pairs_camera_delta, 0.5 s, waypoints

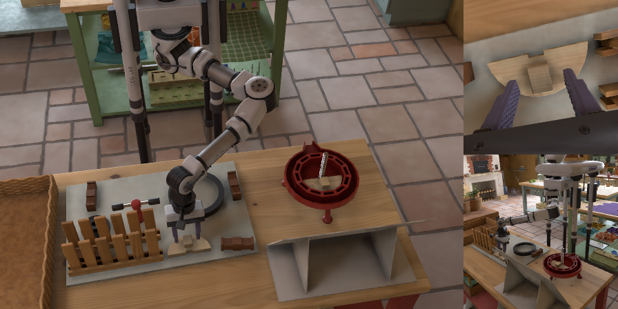R -135 248 1634, 2 79 61, -98 14 -15, 55. Base. Camera 1439, 0 -67 -74

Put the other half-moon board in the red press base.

position x=+0 y=+10 z=+8 rotation rx=-0.1 ry=+0.1 rz=+0.0 grip=-47 | base forward=+0 left=+0 turn_left=+0.0
